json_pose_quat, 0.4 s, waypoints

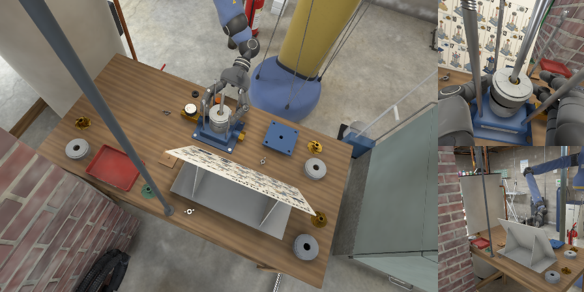R 951 -35 122, 91 17 -37, 25 -95 17, 81, tips 0 -46 176, 15 67 178, -15 48 180. Base. Camera 1378 185 900, -37 -19 -91, -55 83 6
{"arm": {"position": [0.951, -0.035, 0.122], "rotation": [0.000, 0.813, 0.153, 0.562], "gripper": 0.081, "thumb": [0.000, -0.046, 0.176], "index": [0.015, 0.067, 0.178], "middle": [-0.015, 0.048, 0.180]}, "base": [0.000, 0.000, 0.000]}

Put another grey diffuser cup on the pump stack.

{"arm": {"position": [0.952, -0.036, 0.121], "rotation": [0.001, 0.814, 0.157, 0.559], "gripper": 0.068, "thumb": [0.000, -0.051, 0.177], "middle": [-0.015, 0.035, 0.179]}}
